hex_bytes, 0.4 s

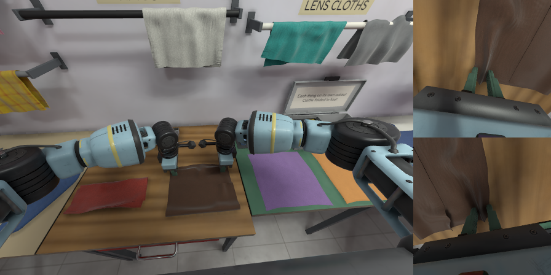R 68 520 340, 1 100 0, -6 0 100, 22. L -135 520 322, 0 100 0, 9 0 -100, 22. Base. Head -5 45. Camera 1314, 0 71 71, 100 0 0

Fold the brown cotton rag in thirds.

7F68028007F6803803DEF8047FF8007FE7F47FEDDD800800800800800
